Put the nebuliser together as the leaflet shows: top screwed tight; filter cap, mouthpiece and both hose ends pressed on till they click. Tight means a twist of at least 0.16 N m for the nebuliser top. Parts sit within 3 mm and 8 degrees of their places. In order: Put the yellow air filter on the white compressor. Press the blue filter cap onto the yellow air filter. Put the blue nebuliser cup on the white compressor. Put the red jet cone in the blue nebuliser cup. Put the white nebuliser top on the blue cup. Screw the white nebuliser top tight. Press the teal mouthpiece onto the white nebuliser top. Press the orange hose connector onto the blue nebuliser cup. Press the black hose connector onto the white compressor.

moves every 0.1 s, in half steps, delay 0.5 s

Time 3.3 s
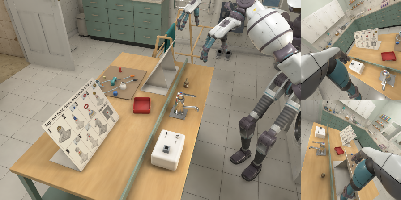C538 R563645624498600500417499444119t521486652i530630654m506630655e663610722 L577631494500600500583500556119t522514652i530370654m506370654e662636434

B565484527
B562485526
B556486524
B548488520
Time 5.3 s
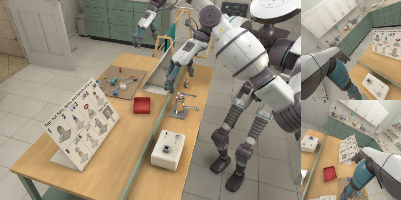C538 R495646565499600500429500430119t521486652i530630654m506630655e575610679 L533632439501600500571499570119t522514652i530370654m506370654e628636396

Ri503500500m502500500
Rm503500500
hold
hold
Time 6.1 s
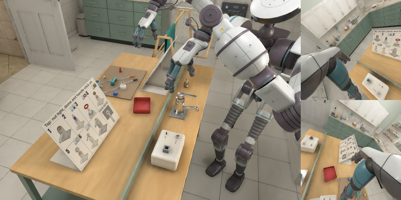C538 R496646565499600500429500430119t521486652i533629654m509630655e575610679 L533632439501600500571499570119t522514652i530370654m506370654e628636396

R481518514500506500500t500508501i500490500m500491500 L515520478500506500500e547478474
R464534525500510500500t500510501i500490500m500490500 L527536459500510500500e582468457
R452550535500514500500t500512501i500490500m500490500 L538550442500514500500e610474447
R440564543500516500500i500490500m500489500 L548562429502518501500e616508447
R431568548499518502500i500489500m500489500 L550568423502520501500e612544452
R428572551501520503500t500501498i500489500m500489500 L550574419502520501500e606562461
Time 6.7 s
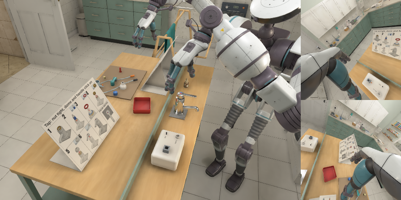C538 R494647566499600500428500430115t521489652i534623655m509626654e575610679 L533633438501600500572499569119t522514652i530370654m506370654e630636395

R426574550502520501500t500504499i500489500m500489500 L549572420502520501500e605560469
R428572551502520501500t500508499i500489500m500489500 L551570421502520501500e602562476
R428572551499520502500t500510500i500489500m500489500 L551572421502520501500e597570483
R430572552501520503500t500511500i500489500m500489500 L551574421500520500500
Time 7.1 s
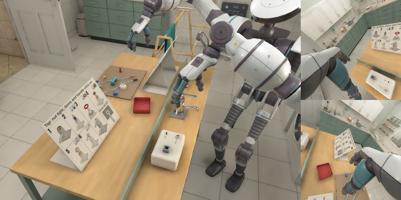C538 R484658574500600500422500438088t522503655i533609655m509613654e576609679 L541644427501600499579500561119t522514652i530370654m506370654e649632386

R428572551501520503500t500511500i500489500m500489500 L550570423500520500500
R428572551502520501500t500511500i500495500m500490500 L550570423500520500500
R427574553502520501500t500511500i500496500m500495500 L551572421500520500500
R426574550501520503500t500511500i500499500m500496500e460524486 L551572421500520500500
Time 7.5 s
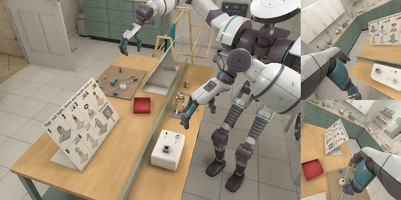C538 R469673584500600500414500449069t522508653i534595655m509599655e573609678 L551659410501600500587500549119t522514652i530370654m506370654e670644379

R426574550501520503500t500499500m500499500e460530486 L550570423501520498500
R428572551499520502500t500507499i500495499m500494499e457530483 L545566430502518501500
R428572551501520503500t500501500i500499500m500499500e456528480 L540558438502516501500
R426572550501520503500t500505500i500501500e454534480 L529542454500512500500
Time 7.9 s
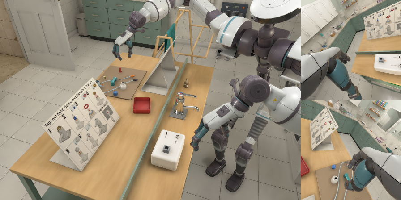C538 R454687595500600500408500462043t522522653i534584655m509586655e567611676 L562673395500600499593500536119t522514652i530370654m506370654e689655378

R427574548501520503500t500504500i499500500m500500499e453536477 L518526471
R426574550501518503500t501513497i499494498m500495498e452540474 L507512488500502500500
R429574549502518501500t500502500i500501500m500501500e453542473
R437572546502516501500e458544475
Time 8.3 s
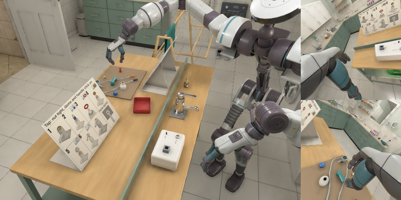C538 R440702605501600500403500475033t522529653i534581654m509582654e559617673 L571687380501600500598500522119t522514652i530370654m506370654e705661379

R447566537501512503500
R464550525
R480532513
hold
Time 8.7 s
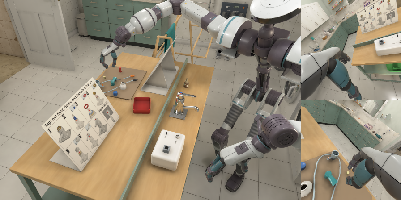C538 R425717615500600500401500488022t522537652i533579653m509579653e550624668 L575692374500600500598500518119t522514652i530370654m506370654e711663380

Rt500499500
R500498500
hold
R499502497
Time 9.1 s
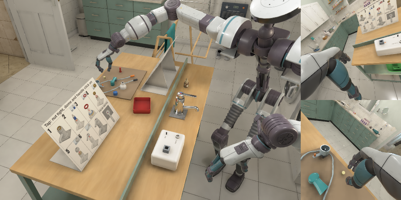C538 R416729622500600500400500495029t522534653i533583654m509583654e542632663 L575692374501600500598499518119t522514652i530370654m506370654e711663380

R497510490
R497520481
R496534477498500499500
R496542477t500502500i500499500m500499500
R497542486t500505500i500496500m500496500
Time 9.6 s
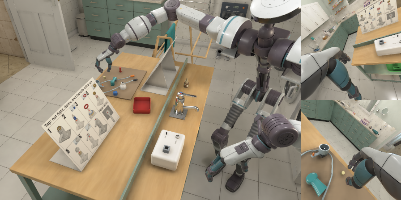C538 R415730622500600500400500495030t522533653i533583654m509583654e541633663 L575692374500600500598500518119t522514652i530370654m506370654e711663380

R498532495
R501518498t500504500i500496500m500496500
Rt500504500i500496500m500496500
R500498500i500496500m500496500
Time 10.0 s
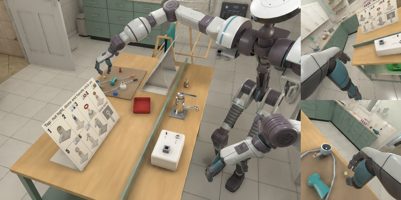C538 R415734619500600500400500495030t522533653i533583654m509583654e539635661 L575692374500600500598500518119t522514652i530370654m506370654e711663380

Rt500503500i500496500m500496500
Rt500504500i500495500m500496500
Ri500495500m500496500
Rt499504500i500495500m500496500
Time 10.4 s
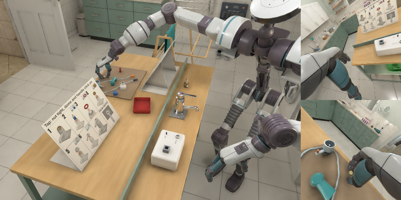C538 R414741617500600499400500495021t522537653i533579654m509579654e537637659 L575692374501600500598499518119t522514652i530370654m506370654e711663380

Rt499504500i500495500m500496500
Rt499500500i500499500m501500500
Rt501505498i500498499m500498499
Rt501511496i499496498m500496497
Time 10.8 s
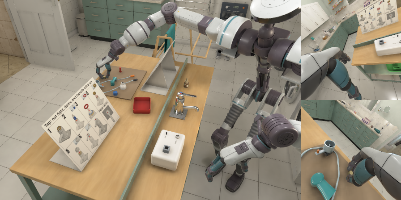C538 R414740617500600500400500495013t522541653i533574655m509574654e537637659 L575692374500600500598500518119t522514652i530370654m506370654e711663380

Rt502514496i499494498m499494497
R500498500i499494498
R500486500t501512496m499493497
R501466498i498493497
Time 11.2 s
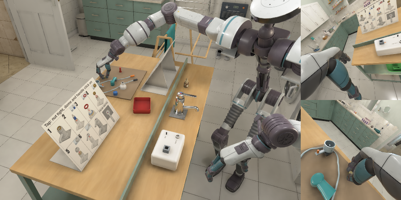C538 R414740617500600500400500495008t521543654i534570655m509571655e537637659 L575692374500600500598500518119t522514652i530370654m506370654e711663380

R506438491500504500500
R514416482500510500500m500494498
R527406465500518500500
R537406450501526498500e523482518
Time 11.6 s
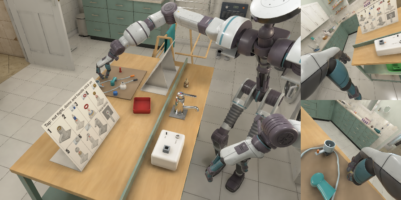C538 R414740617500600500400500495005t522546653i534570655m509571654e537637659 L575692374501600500598500518119t522514652i530370654m506370654e711663380

R544410438501534498500
R549416431501536498500
R556432425501538496500
R561446417501536496500
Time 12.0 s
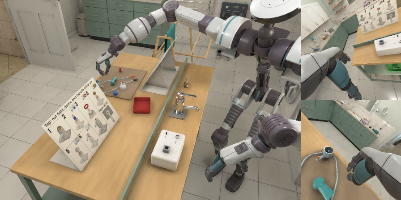C538 R415729616499600499400499498004t522546652i533570654m508570654e540633662 L575692375501600500598499518119t522514652i530370654m506370654e711663380

R564462409501534498500
R568474406501532498500
R570486405501530496500
R571494403501528496500
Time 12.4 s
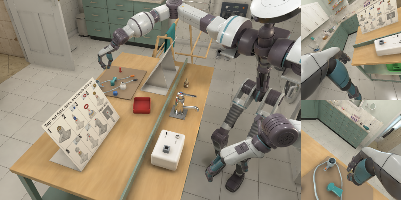C538 R424711604499600499402499520004t522546652i533570654m508570654e543630664 L575692374501600500598499518119t522514652i530370654m506370654e711663380

R572500402501528496500
R570502401501530496500
R572502402500530496500
R567502408500528496500
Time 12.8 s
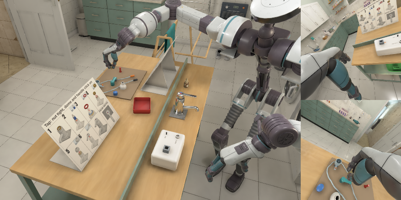C538 R437701587499600499410500543004t522546652i533570654m508570654e540632661 L575692374501600500598499518119t522514652i530370654m506370654e711663380

R547504435501520496500
R526504461503512497500
R518504477501508496500e483514474
R516502481501508498500e485506479
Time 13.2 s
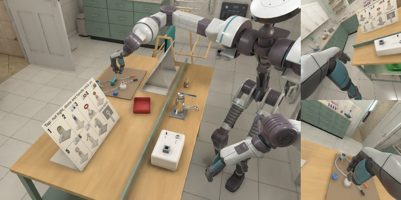C538 R451700568499600499421500561004t522546652i533570654m508570654e530641653 L575692374501600500598499518119t522514652i530370654m506370654e711663380

R515500478501506498500
R515502478501506498500
R515500478501506498500
R517504479501506498500e488490482
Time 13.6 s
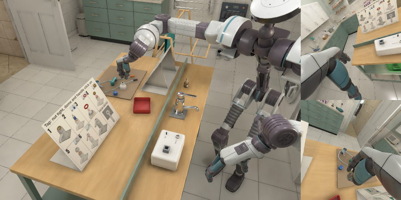C538 R461700554500600499430501572004t522546652i533570654m508570654e522650642 L575692374501600500598499518119t522514652i530370654m506370654e711663380

R514502480500506500500e487476480
R515498478498508499500e487468480
R518502477499508497500e486470481
R518500477500508500500e485470477
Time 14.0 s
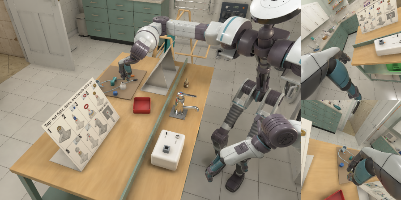C538 R464700549501600499434501575004t522546652i533570654m508570654e519652638 L575692374500600500598500518119t522514652i530370654m506370654e711663380

R518500477500508500500e487472480
R516496476500508500500e485470473
R517502479501508498500e486476475
R518498477501508498500e487476478 L500500500
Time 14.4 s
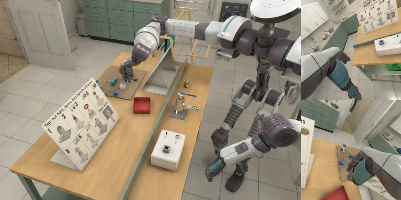C538 R468701545501600499438502578004t522546652i533570654m508570654e517649634 L575692375501600500598499518119t522514652i530370654m506370654e711663380

R519500475501508498500e486476471
R530500458501514498500e478466452
R547500435500520500500e469450427
R562498415500526500500e464442406
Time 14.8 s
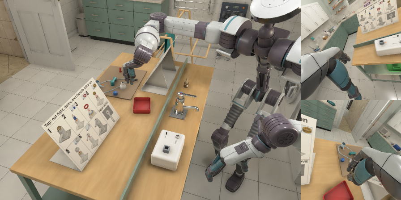C538 R471701540501600498442502582004t522546652i533570654m508570654e514643630 L575692374501600500598499518119t522514652i530370654m506370654e711663380

R569500407501530498500e465452389
R571496403501532498500e472442381 Le502496501
R573502404501532496500e480430372
R572500406500530496500e491422372
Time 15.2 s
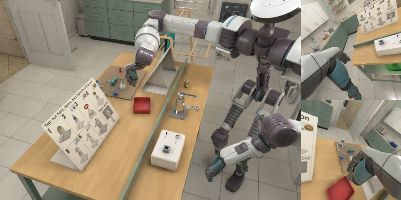C538 R476701535501600498448502586004t522546652i533570654m508570654e511638623 L575692375501600500598499518119t522514652i530370654m506370654e711663380

R571498403499530497500e496444376
R571498403499530497500e497474383
R571502403499528497500e499492390
R571506403499526497500e502500393
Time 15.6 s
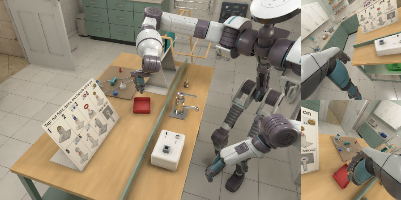C538 R489700516500600498466502594004t522546652i533570654m508570654e504627602 L575692374501600500598499518119t522514652i530370654m506370654e711663380

R573508404499526497500e505506395
R573512404500528496500e510510394
R573520404499532497500e513516397
R569530407499534497500e514522405
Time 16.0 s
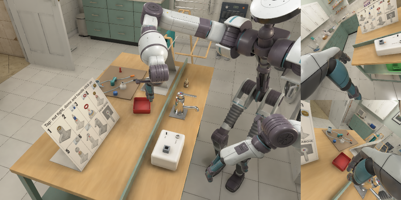C538 R503700497500600498487502599004t522546652i533570654m508570654e503615577 L575692374501600500598499518119t522514652i530370654m506370654e711663380

R565536412497536497500e515524413
R560548420497532497500 Le500496500
R552558428497526497500
R542554444496516499500
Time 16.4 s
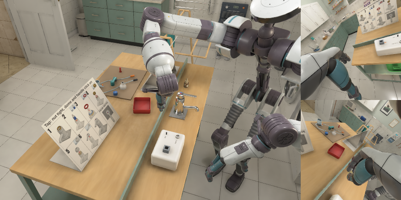C538 R518701478500600498507502600004t522546652i533570654m508570654e504615555 L575692374501600500598499518119t522514652i530370654m506370654e711663380

R527546465
R514526482498502499500
hold
R503502499
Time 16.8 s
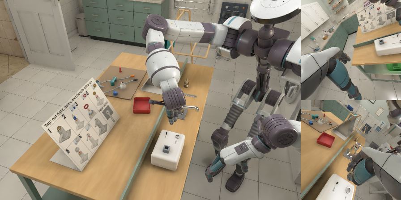C538 R531709460500600498530502595004t522546652i533570654m508570654e507619536 L575692374501600500598499518119t522514652i530370654m506370654e711663380

hold
hold
R500504496493500501500
R499508493487500506500
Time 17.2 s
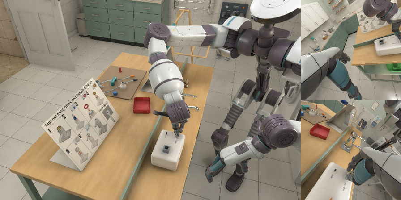C538 R537718452500600497537503593004t522546652i533570654m508570654e509625527 L575692374501600500598499518119t522514652i530370654m506370654e711663380

R499508497482500508500
R501508503482500508500
R502508505488500504500
R501506503
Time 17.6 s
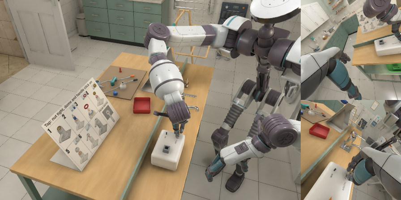C538 R537718452501600497537503593004t522546652i533570654m508570654e509625527 L575692374500600500598500518119t522514652i530370654m506370654e711663380

R502504501498500499500
R502504501500500500500
R500504500508500497500
R499504497516500493500
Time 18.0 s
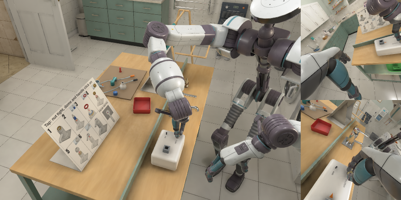C538 R537719450496599486537515592004t522546652i533570654m508570654e508625531 L575692374500600500598500518119t522514652i530370654m506370654e711663380

R499504493521500491500
R497506490520500493500
R499504493515498495500
hold
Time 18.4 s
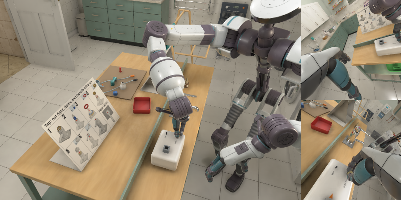C538 R537720451496599483537517591004t522546652i533570654m508570654e507625533 L575692374501600500598500518119t522514652i530370654m506370654e711663380

hold
R500500500
hold
R500500500
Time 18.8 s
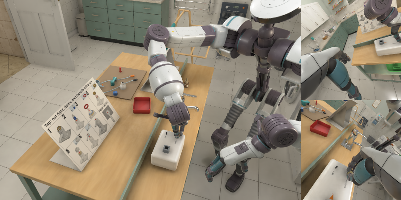C538 R537721450501600496537504593004t522545652i533570654m508569654e509628526 L575692374501600500598499518119t522514652i530370654m506370654e711663380

hold
Rt501510497i499494498
Rt500504499i500498499m500498499
R500502500500498500500t500499500i500501500m500501500
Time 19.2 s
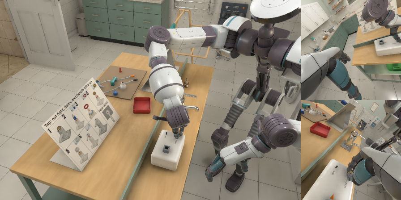C538 R537721450502600499537501593004t522545652i533570654m508569654e510628524 L575692375501600500598500518119t522514652i530370654m506370654e711663380

hold
Rt500499500m500501500
Ri500501500m500502500
Rt500498500i500503500m500503501
Rt500493500i500508500m500509501
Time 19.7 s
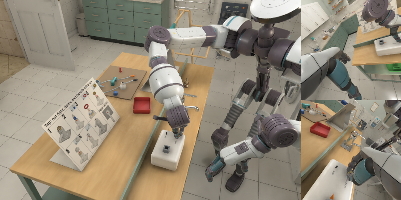C538 R537721450502600498537501593004t522545653i534570654m508570654e510628524 L575692374501600500598500518119t522514652i530370654m506370654e711663380

Rt500492500i500510500m501512501
Rt500495500i500509500m501513501
Ri500503500m501504500
R499488502i500499500m500499500
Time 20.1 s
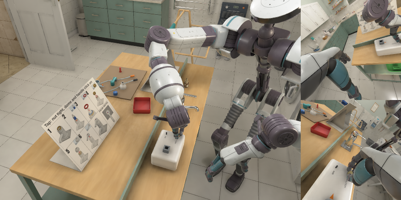C538 R537721450502600499536501593007t522543653i534571654m508570653e510628524 L575692374501600500598500518119t522514652i530370654m506370654e711663380

R495474507t500496500i500501500m499500500
R476468527500506500500t500493500i500505500m500505500
R456476551500514500500t500490500i500509500m500509500
R436488574500520500500
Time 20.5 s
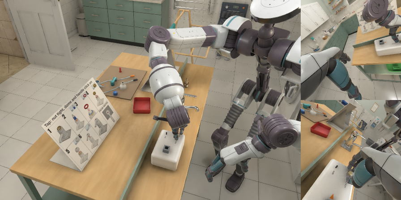C538 R537721450502600499536501593025t522536653i534581654m509582654e510628524 L575692374501600500598500518119t522514652i530370654m506370654e711663380

R428496583501524498500e472494592
R425500586503524499500m500501500
R425500586502522501500
R427498587502520501500
